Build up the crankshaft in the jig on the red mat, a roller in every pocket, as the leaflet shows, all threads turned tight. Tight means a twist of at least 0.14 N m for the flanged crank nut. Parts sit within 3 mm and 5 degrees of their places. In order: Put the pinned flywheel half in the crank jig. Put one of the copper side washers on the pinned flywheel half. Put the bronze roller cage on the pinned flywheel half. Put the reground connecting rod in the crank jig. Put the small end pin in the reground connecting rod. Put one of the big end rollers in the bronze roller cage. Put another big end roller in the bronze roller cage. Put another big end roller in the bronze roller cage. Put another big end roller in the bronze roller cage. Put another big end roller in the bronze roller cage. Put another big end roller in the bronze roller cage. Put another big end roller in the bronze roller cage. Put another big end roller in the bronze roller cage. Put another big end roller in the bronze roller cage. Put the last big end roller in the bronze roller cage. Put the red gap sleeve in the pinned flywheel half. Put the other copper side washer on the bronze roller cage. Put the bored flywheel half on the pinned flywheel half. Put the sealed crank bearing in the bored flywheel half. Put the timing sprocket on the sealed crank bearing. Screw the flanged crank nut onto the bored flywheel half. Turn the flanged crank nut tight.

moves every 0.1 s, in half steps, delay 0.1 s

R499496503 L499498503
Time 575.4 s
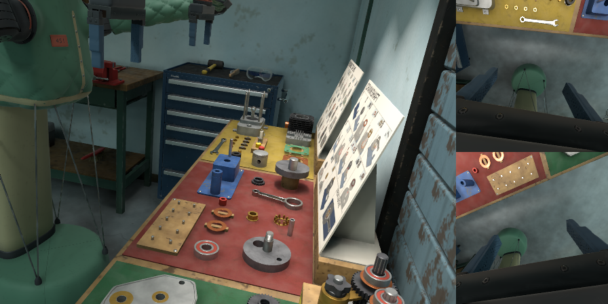C520 R450528437500600500465500406110e326498430 L479529593500600500466500406110e483490719

B501498501
B505494503
B511489506
R500500500 B516483508
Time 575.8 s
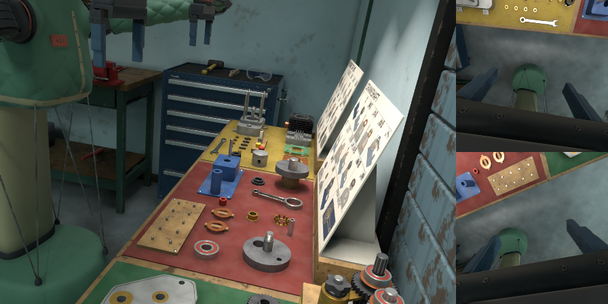C520 R453528436500600500466500406110e329498427 L480529592500600500466500406110e484490717

B521477511
B525471514
B528468515
B531466516
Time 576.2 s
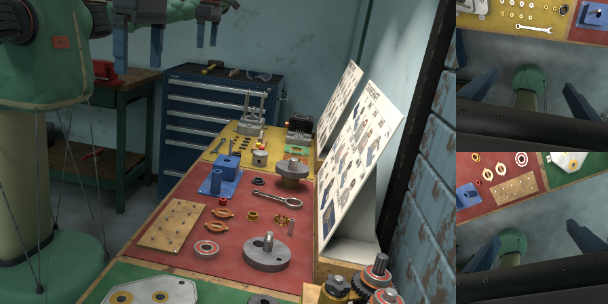C520 R466529426500600500470500405110e342499414 L487530583500600500470500405110e486491709

B534463518
B534462519
B533463518
B533464517
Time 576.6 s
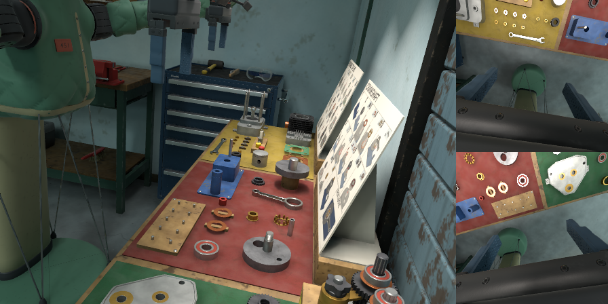C520 R484529415500600500475500403110e360498396 L497530573500600500475500403110e489490699

B531466516
B528469515
L496496506 B524473513
B520478511
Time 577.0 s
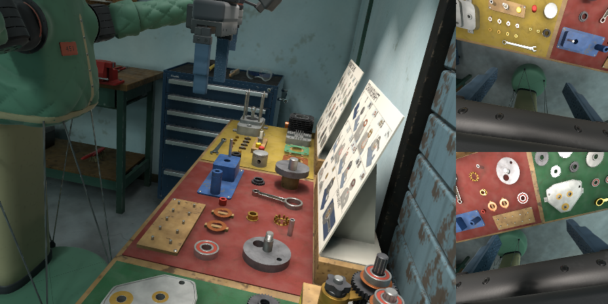C520 R498529407500600500478500402110e373498384 L505530565500600500479500402110e491490692

B515484508
B509490505
hold
hold
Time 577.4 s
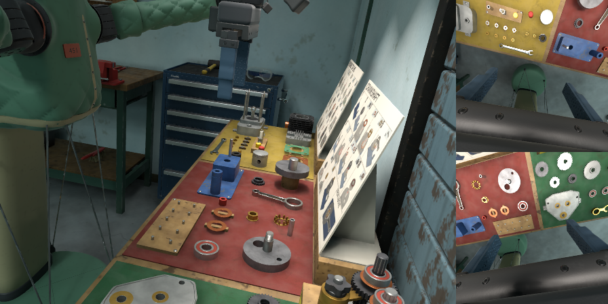C520 R505529403500600500480500402110e383498376 L509530562500600500481500402110e493490687

hold
hold
hold
R513512521 L502500506
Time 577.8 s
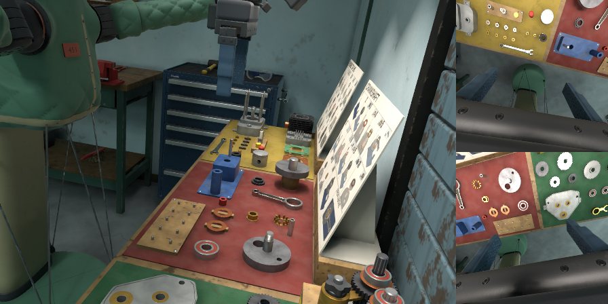C520 R505528404500600500480500402110e383498377 L508529563500600500481500402110e493490687

R522522549 L501498513
R535532581 L500496522
R544540596e574494522 L502496525
R551550607e582492527 L503496527
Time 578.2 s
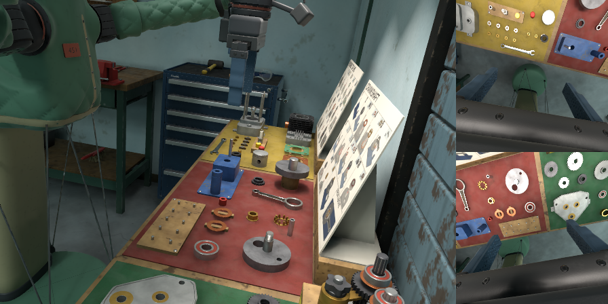C520 R511534414500600500480500402110e388498378 L509529565500600500481500402110e493491689

R551552607e586496530 L503498527
R552554606e592502534 L503498527
R552552604e593504537 L505498528
R551554609e597508542 L504496531
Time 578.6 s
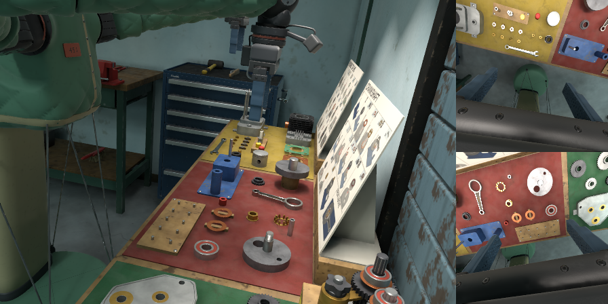C520 R523547439499600500480500402110e408497385 L510529571500600500481500402110e490492694

R551550607e597508547 L505496533
R552552611e602510553 L504496535
R553550608e599510557 L504498535
R553552608499502498500e601516562 L506498534
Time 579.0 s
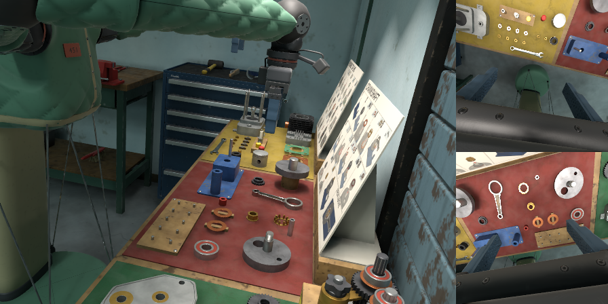C520 R534559461499600500480500402110e426498395 L512529577500600500481500402110e486493699

R552552606e598520565 L505498533
R551554607e598526570 L505498533
R552552606502500499500e596526575 L504496531
R552552606e593530579 L504496531
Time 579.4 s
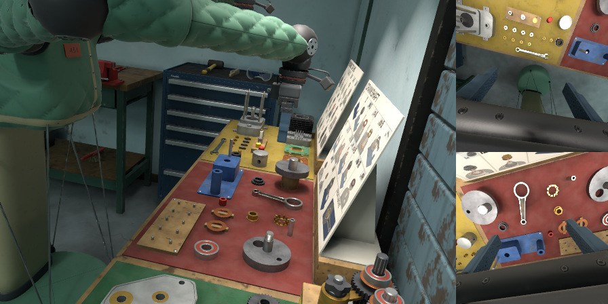C520 R545571483499600500480500402110e444501408 L513529584500600500481500402110e483495705

R549550599e587528581 L503498529
R545552594 L503496527
R541546583 L502496525
R532542567 L499496520
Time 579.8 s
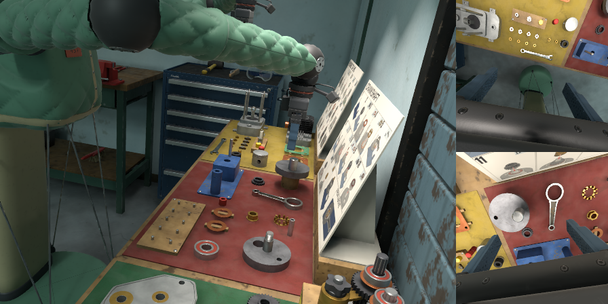C520 R555582503499600500480500402110e458506423 L514529590500600500481500402110e480496709

R524534548 L501498517
R513530531 L501496513
R508522518 L500496511
R502510506
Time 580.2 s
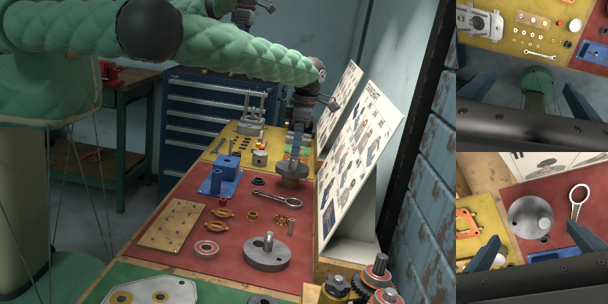C520 R559588511500600500479500402110e464510429 L515529594500600500481500402110e478497712

R498502501
hold
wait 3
L497496497
R495494498 L494494496
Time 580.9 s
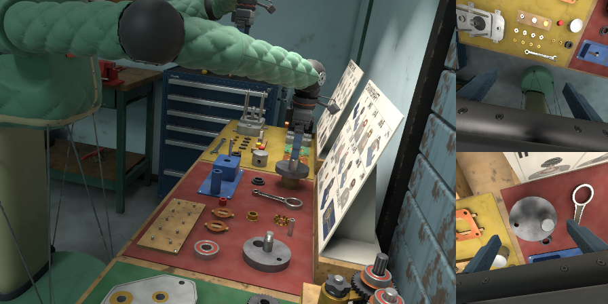C520 R559589512500600500479500402110e464510429 L515529594500600500481500402110e478497712

hold
hold
hold
R498522496
R498546494500502500500
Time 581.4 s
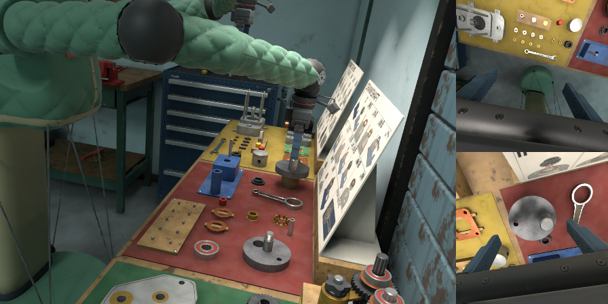C520 R559589511500600500479500402110e464511429 L515529594500600500481500402110e478497712

R498562494e516534517
R499562498e517536519
R497552499
R496538500
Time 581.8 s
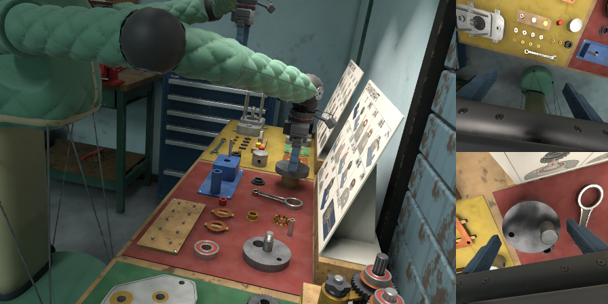C520 R559602511500600500479500402110e465516430 L515529594500600500481500402110e478497712

R497518499
hold
hold
R497498499500500500471
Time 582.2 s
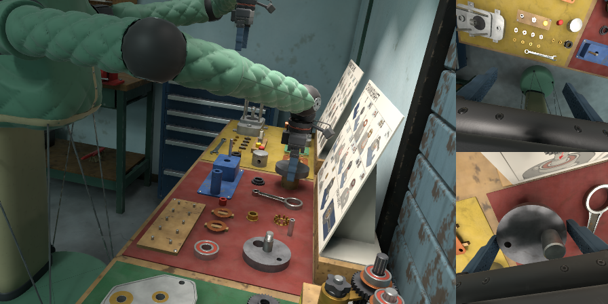C520 R559606511500600500479500402110e465518430 L515529594500600500481500402110e478497712

hold
hold
hold
hold
hold
